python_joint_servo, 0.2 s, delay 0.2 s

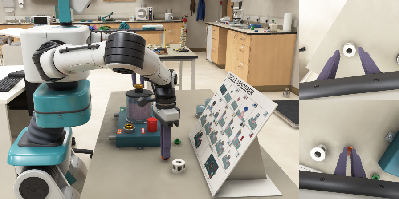R joints 109 50 -125 119 -90 66 -125, 389 -231 25, 0 0 -100, -16 99 0, 11. L joints 82 87 -88 82 90 -85 -145, 380 596 57, 0 0 -100, 64 -77 0, 54. Torso joints 324. Base. Camera 214 -1178 506, 12 95 -29, 99 -13 -1
right.servo_j([1.896, 0.881, -2.189, 2.073, -1.562, 1.158, -2.180])
right.gripper.move(0.011)
left.servo_j([1.435, 1.520, -1.532, 1.430, 1.578, -1.476, -2.538])
left.gripper.move(0.054)
torso.move(0.324)
base.move(0.000, 0.000, 0.000)

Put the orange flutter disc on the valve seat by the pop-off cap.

right.servo_j([2.013, 0.851, -2.120, 2.156, -1.440, 1.248, -2.103])
right.gripper.move(0.007)
left.servo_j([1.436, 1.520, -1.532, 1.429, 1.579, -1.478, -2.539])
